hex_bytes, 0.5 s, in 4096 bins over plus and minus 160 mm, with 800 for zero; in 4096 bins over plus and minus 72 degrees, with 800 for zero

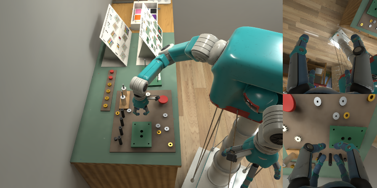R -59 1019 722, 0 100 1, -70 1 -72, 33, tips 0 -23 123, 23 0 123, 0 23 123, -23 0 123. L 275 658 263, 0 100 0, -88 0 48, 126, tips 0 73 123, 73 0 123, 0 -73 123, -73 0 123. Base. Camera 1165, -4 77 64, 100 6 0

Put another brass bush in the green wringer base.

DA8853948800800800BC2800800800800800800800800800800800800800800800800800800000800800800800800800800800800800800800800800800
